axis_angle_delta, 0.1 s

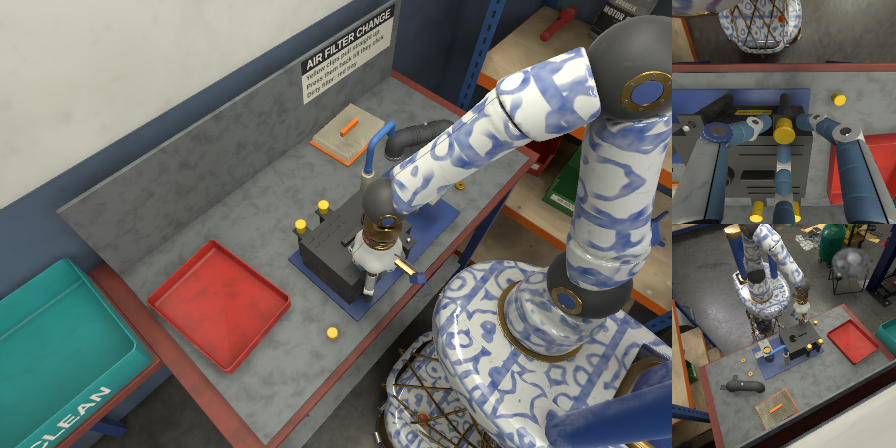R 349 143 971, 0 -1 -100, 50 86 0, 33, tips 0 -25 147, 21 12 147, -21 12 147. Base. Camera 160 459 1725, 36 -39 -85, -73 -69 1

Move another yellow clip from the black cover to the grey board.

position: 0.0 -0.1 0.0; gripper: 2.4; thumb: 0.0 0.6 0.0; index: -0.5 -0.3 0.0; middle: 0.5 -0.2 0.0
base: 0.0 0.0 0.0
